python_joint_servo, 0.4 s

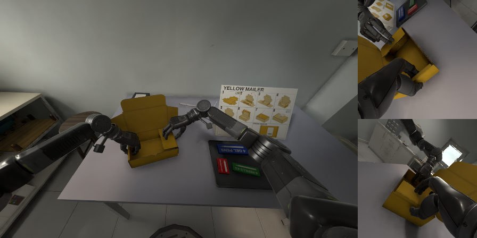R joints 64 35 -56 71 121 -72 -77, 526 -98 77, -4 43 -90, -9 90 43, 45, tips 15 17 124, 23 76 125, 7 78 125, -10 40 66, -22 39 60. L joints 75 35 -76 84 93 -70 -48, 509 109 30, 1 15 -99, 3 99 15, 3, tips 16 -34 124, 21 -53 122, 4 -52 122, -10 -43 54, -22 -42 51. Torso joints 219. Base. Head -15 36. Camera 134 -23 562, 72 -20 -67, -25 -97 3
right.servo_j([1.111, 0.614, -0.984, 1.248, 2.107, -1.257, -1.336])
right.gripper.move(0.045)
right.move_thumb(0.015, 0.017, 0.124)
right.move_index(0.023, 0.076, 0.125)
right.move_middle(0.007, 0.078, 0.125)
right.move_ring(-0.010, 0.040, 0.066)
right.move_little(-0.022, 0.039, 0.060)
left.servo_j([1.316, 0.603, -1.330, 1.465, 1.630, -1.214, -0.842])
left.gripper.move(0.003)
left.move_thumb(0.016, -0.034, 0.124)
left.move_index(0.021, -0.053, 0.122)
left.move_middle(0.004, -0.052, 0.122)
left.move_ring(-0.010, -0.043, 0.054)
left.move_little(-0.022, -0.042, 0.051)
torso.move(0.219)
base.move(0.000, 0.000, 0.000)
head.move(-0.254, 0.621)

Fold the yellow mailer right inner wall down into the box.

right.servo_j([1.217, 0.590, -1.128, 1.315, 1.888, -1.235, -1.147])
right.gripper.move(0.042)
right.move_index(0.023, 0.072, 0.125)
right.move_middle(0.006, 0.076, 0.126)
right.move_little(-0.021, 0.039, 0.060)
left.servo_j([1.305, 0.601, -1.332, 1.456, 1.633, -1.206, -0.850])
left.gripper.move(0.000)
left.move_thumb(0.015, -0.066, 0.109)
left.move_index(0.020, -0.041, 0.116)
left.move_middle(0.005, -0.043, 0.117)
left.move_ring(-0.010, -0.043, 0.056)
